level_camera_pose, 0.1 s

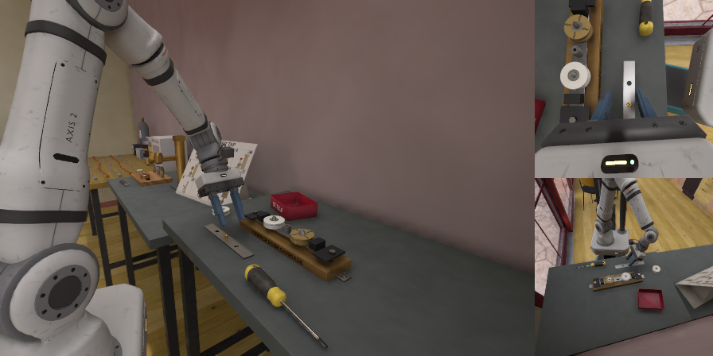R -88 256 617, 33 87 -37, -74 0 -67, 44. Camera 1170, 0 24 97, 100 0 0
R478564404533587463426500433044

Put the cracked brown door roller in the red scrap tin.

R489556400539586468436500423068
